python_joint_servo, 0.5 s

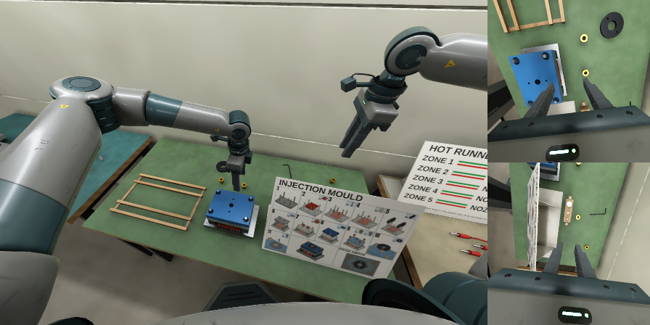R joints 121 66 -108 123 -74 92 -16, 473 -364 1197, 0 0 -100, 94 -33 0, 30. L joints 95 12 -107 104 -88 74 -18, 523 -31 1011, -1 0 -100, 94 -33 -1, 73. Torso joints 822. Base. Camera 135 -10 1546, 67 -6 -74, -10 -100 0
right.servo_j([2.112, 1.156, -1.877, 2.141, -1.294, 1.614, -0.276])
right.gripper.move(0.030)
left.servo_j([1.658, 0.202, -1.859, 1.812, -1.544, 1.289, -0.319])
left.gripper.move(0.073)
torso.move(0.822)
base.move(0.000, 0.000, 0.000)

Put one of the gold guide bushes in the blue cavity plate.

right.servo_j([2.113, 1.155, -1.876, 2.143, -1.292, 1.615, -0.273])
left.servo_j([1.547, 0.112, -1.889, 1.535, -1.584, 1.251, -0.483])
left.gripper.move(0.041)
